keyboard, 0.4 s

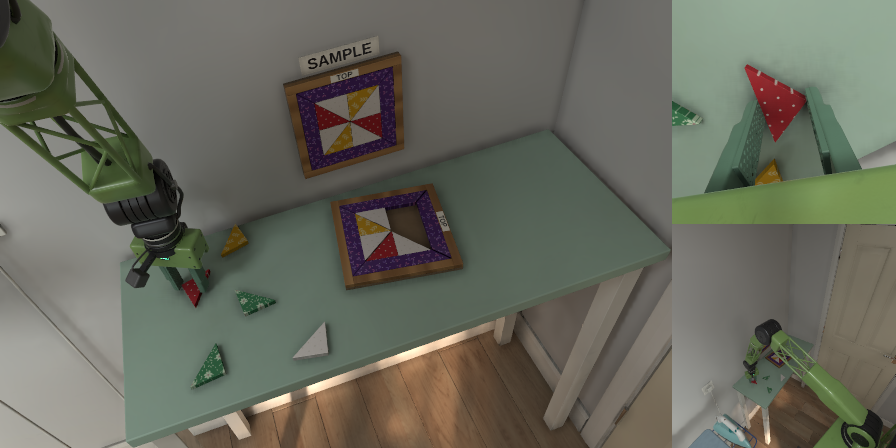R -357 750 560, 0 100 0, -98 0 17, 40. Base. Camera 759, -9 74 67, 99 12 0

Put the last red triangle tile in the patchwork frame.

> d24 r37 w9 e2 x10
